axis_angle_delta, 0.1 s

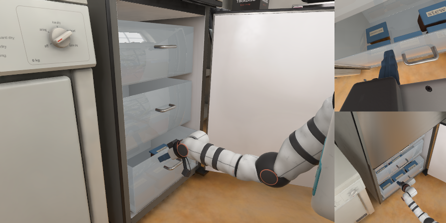R 636 -240 263, 79 0 -61, 0 -100 0, 0. Camera 123 357 724, 60 -74 -31, -78 -63 0

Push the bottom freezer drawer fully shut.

position: 3.3 0.0 -0.1; rotation: -0.18 -0.34 -0.92 0.2
